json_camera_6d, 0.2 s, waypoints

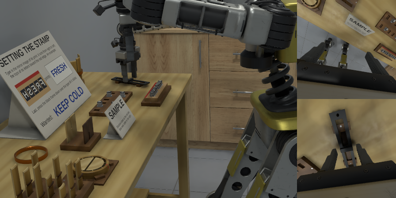R -78 -92 2073, 6 94 34, 56 -31 77, 52. L -55 -143 1483, 6 94 34, -5 -34 94, 110. Base. Camera 1427, -6 -94 -34
{"right": {"position": [-0.078, -0.092, 2.073], "rotation": [-0.827, -0.145, 0.543, 0.559, -0.315, 0.767], "gripper": 0.052}, "left": {"position": [-0.055, -0.143, 1.483], "rotation": [-0.997, 0.070, -0.023, -0.045, -0.340, 0.939], "gripper": 0.110}, "base": [0.000, 0.000, 0.000]}

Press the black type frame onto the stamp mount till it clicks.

{"right": {"position": [-0.078, -0.087, 2.075], "rotation": [-0.827, -0.146, 0.543, 0.559, -0.315, 0.767], "gripper": 0.052}, "left": {"position": [-0.055, -0.143, 1.483], "rotation": [-0.997, 0.070, -0.023, -0.046, -0.340, 0.939], "gripper": 0.110}, "base": [0.000, 0.000, 0.000]}
